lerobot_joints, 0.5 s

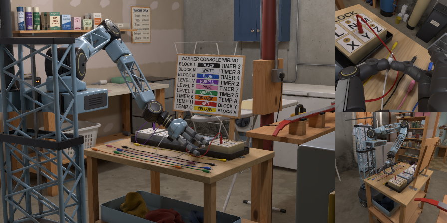R joints -23 74 -41 127 -148 31 -48, 567 -341 68, 31 -76 -57, -88 -46 14, 2, tips 0 -17 161, 30 94 177, 0 9 159, -30 106 170. Torso joints 679. Base. Camera -1437 -1426 607, 83 53 -16, 53 -85 -1
{"j1.pos": -23.1, "j2.pos": 73.5, "j3.pos": -40.9, "j4.pos": 127.4, "j5.pos": -148.3, "j6.pos": 30.7, "j7.pos": -48.0, "grip.pos": 1, "thumb_x.pos": 0.0, "thumb_y.pos": -16.8, "thumb_z.pos": 161.0, "index_x.pos": 30.3, "index_y.pos": 93.8, "index_z.pos": 176.9, "middle_x.pos": 0.0, "middle_y.pos": 8.6, "middle_z.pos": 158.7, "ring_x.pos": -30.3, "ring_y.pos": 106.2, "ring_z.pos": 170.2, "t1.pos": 679.1, "forward.pos": 0.0, "left.pos": 0.0, "turn_left.pos": 0.0}

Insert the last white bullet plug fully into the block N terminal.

{"j1.pos": -23.1, "j2.pos": 72.4, "j3.pos": -41.2, "j4.pos": 127.9, "j5.pos": -148.4, "j6.pos": 30.5, "j7.pos": -48.7, "grip.pos": 0, "thumb_x.pos": 0.0, "thumb_y.pos": -1.8, "thumb_z.pos": 151.0, "index_x.pos": 30.3, "index_y.pos": 93.7, "index_z.pos": 176.5, "middle_x.pos": 0.0, "middle_y.pos": -6.4, "middle_z.pos": 150.1, "ring_x.pos": -30.3, "ring_y.pos": 94.9, "ring_z.pos": 176.8, "t1.pos": 678.7, "forward.pos": 0.0, "left.pos": 0.0, "turn_left.pos": 0.0}
